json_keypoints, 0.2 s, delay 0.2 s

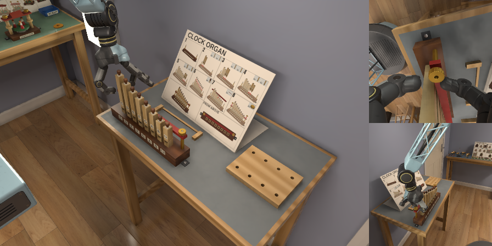R 630 182 120, -8 -23 -97, 94 -33 0, 29, tips 0 -27 157, 30 122 159, 0 26 160, -30 115 166. Camera 124 -609 796, 54 49 -68, 67 -74 0
{"arm": {"points": [639.7, 208.8, 236.5, 606.2, 189.8, 120.1, 652.9, 173.5, 119.9], "thumb": [0.0, -27.0, 157.3], "index": [30.3, 122.2, 159.2], "middle": [0.0, 25.8, 160.5], "ring": [-30.3, 114.5, 165.5]}}

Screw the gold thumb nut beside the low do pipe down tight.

{"arm": {"points": [663.5, 208.2, 236.1, 630.7, 188.8, 119.9, 675.9, 173.0, 119.6], "thumb": [0.0, -26.8, 157.4], "index": [30.3, 124.6, 156.8], "middle": [0.0, 24.5, 159.8], "ring": [-30.3, 119.2, 161.5]}}
